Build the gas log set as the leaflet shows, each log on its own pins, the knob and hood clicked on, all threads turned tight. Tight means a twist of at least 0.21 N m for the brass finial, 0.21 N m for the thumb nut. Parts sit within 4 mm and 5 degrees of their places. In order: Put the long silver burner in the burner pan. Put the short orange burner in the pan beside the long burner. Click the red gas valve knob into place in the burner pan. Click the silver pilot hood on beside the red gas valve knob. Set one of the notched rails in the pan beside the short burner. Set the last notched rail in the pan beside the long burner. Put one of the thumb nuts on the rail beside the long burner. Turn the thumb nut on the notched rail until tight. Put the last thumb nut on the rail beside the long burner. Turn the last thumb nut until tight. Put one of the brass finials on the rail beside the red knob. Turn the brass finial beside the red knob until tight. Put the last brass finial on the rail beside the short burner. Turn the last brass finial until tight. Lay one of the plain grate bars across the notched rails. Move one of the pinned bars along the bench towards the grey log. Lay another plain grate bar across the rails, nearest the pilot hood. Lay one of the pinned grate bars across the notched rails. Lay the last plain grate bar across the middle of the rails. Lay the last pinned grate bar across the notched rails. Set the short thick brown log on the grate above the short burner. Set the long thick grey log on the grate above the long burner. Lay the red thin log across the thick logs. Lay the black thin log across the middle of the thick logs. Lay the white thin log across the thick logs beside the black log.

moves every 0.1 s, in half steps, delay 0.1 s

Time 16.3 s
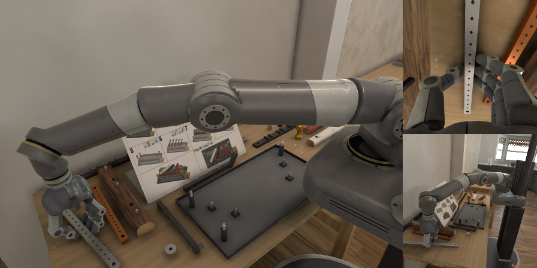C532 R405660381501600502568498573020t500476676i530522678m500519679r470519678e500567377

Rt500515494i500492498m500492497r500494498
R503504503t500530486i500484495m500483494r500487495
R508486503501498497500t500541477i500478491m500477490r500480491
R514464507499496498500t500538478i500481492
R527440513500490500500i500480492m500476490r500479491e518414508
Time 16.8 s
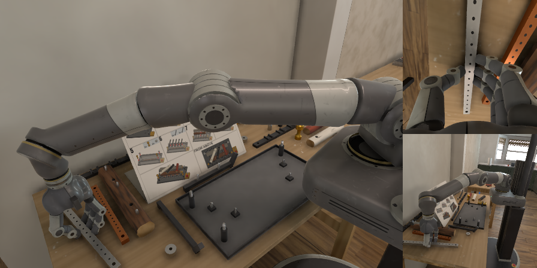C532 R406658381502600502568497574015t500480675i530519677m500518678r470518678e501562378

R546428518500484500500t500537480
R561428522500480500500
R574436528500476500500
R585448532499472498500
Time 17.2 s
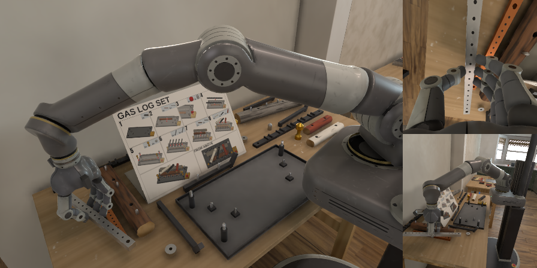C532 R415646385501600502559497580015t500480674i530519677m500518678r470518678e507542379

R594466539499468498500
R602482542499466498500
R612488545501464497500
R619490546501460497500
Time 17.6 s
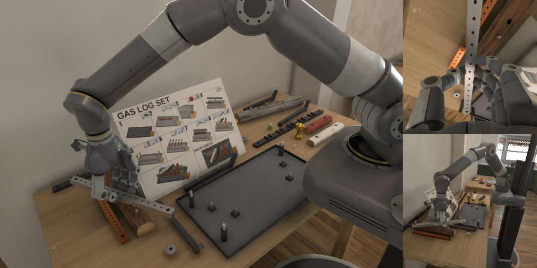C532 R439638394500600502535498594015t500480674i530519677m500518678r470518678e525515385

R624494548499460498500
R625496550499460498500
R622498549499460498500
R621498547501458497500
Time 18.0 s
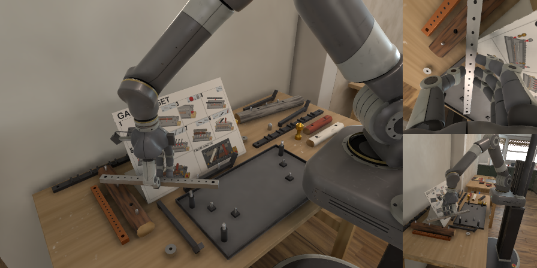C532 R466636405499600503504497600015t500480674i530519677m500518678r470518678e542501392

R622498549501458497500
R622498549499460498500
R622498549499460498500
R621498547501460497500
